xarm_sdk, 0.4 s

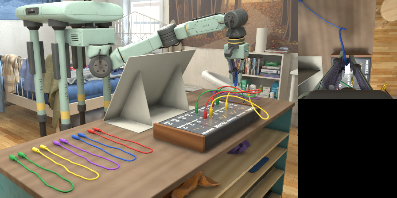R 823 230 151, 1 17 -99, 100 0 1, 10. Base. Camera 1338 -928 368, -64 73 -24, 76 65 0
arm.set_servo_cartesian([822.8, 230.2, 150.6, 179.5, -9.9, 89.8])
arm.set_gripper_position(74)
base.move(0.0, 0.0, 0.0)

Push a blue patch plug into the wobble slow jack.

arm.set_servo_cartesian([841.5, 163.2, 193.3, 179.7, -10.1, 89.8])
arm.set_gripper_position(38)
base.move(-0.1, 0.2, 0.0)
